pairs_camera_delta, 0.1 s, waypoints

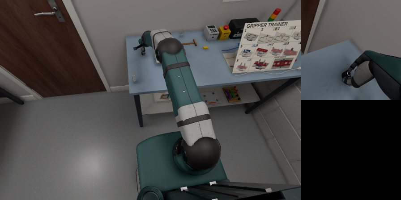R -54 -356 1033, 2 45 90, -29 -86 43, 11, tips 15 27 124, 15 61 125, 7 44 73. Base. Camera 751, 0 -49 -87

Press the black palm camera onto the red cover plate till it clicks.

position x=+0 y=+0 z=+0 rotation rx=+0.3 ry=+0.2 rz=+0.2 grip=-11 thumb thumb_x=+1 thumb_y=+15 thumb_z=-4 index index_x=+2 index_y=-13 index_z=-4 middle middle_x=+0 middle_y=+0 middle_z=-2 | base forward=+0 left=+0 turn_left=+0.0
